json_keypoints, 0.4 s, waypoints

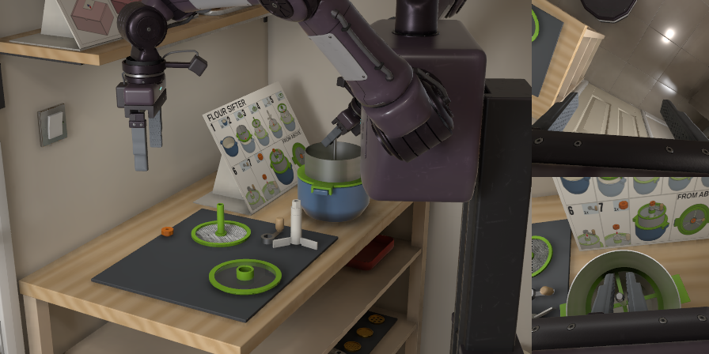R 196 -741 203, 60 -29 -74, -44 -90 0, 15. L 492 143 466, 0 0 -100, 0 100 0, 110. Base. Camera 198 1490 927, 7 -93 -35, -100 -7 0
{"right": {"points": [124.1, -705.6, 291.9, 204.0, -725.3, 202.8, 188.5, -756.6, 202.7]}, "left": {"points": [491.9, 143.0, 585.7, 491.7, 208.3, 465.9, 491.7, 78.3, 465.6]}, "base": [0.0, 0.0, 0.000]}

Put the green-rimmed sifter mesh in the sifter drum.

{"right": {"points": [116.8, -698.8, 332.1, 200.1, -711.7, 242.9, 176.9, -757.7, 242.8]}, "left": {"points": [492.0, 143.5, 585.2, 491.7, 208.8, 465.4, 491.7, 78.8, 465.1]}, "base": [-0.1, 0.1, -0.001]}
